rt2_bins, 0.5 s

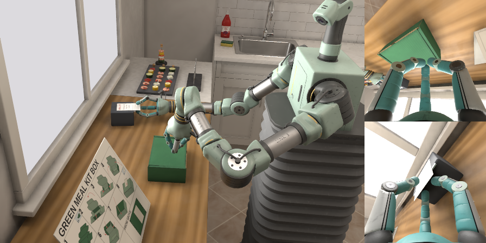R 756 -352 950, 98 20 0, 0 0 -100, 28, tips 0 -22 147, 19 11 146, -19 11 147. L 536 132 1045, 18 -25 -95, 0 97 -25, 4, tips 0 14 144, 7 -4 144, -7 -4 144. Base. Camera 456 1244 1765, 4 -88 -48, -100 -8 5

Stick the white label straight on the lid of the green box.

0 128 128 128 128 128 128 236 128 134 128 124 126 128 133 125 127 128 128 128 128 128 128 238 128 129 129 131 126 130 124 125 131 128 128 128
